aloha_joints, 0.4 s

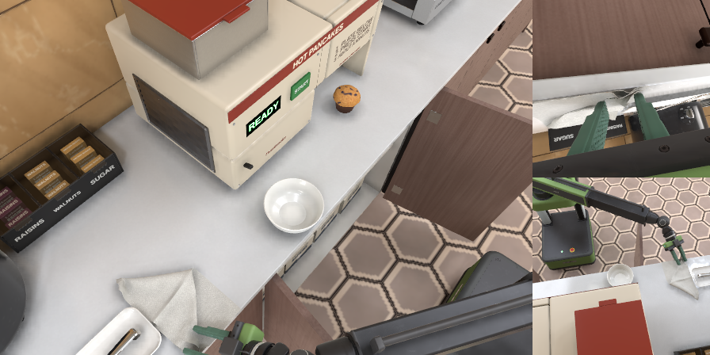R joints -56 347 -46 -44 56, 739 803 20, 82 32 -48, -36 93 0, 37. Torso joints 473. Camera 503 858 953, 36 -42 -84, -75 -66 1
[-0.984, 0.347, -0.809, -0.773, 0.972, 0.33, 0.473]

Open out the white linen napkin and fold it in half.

[-0.990, 0.338, -0.930, -0.730, 1.062, 0.33, 0.473]
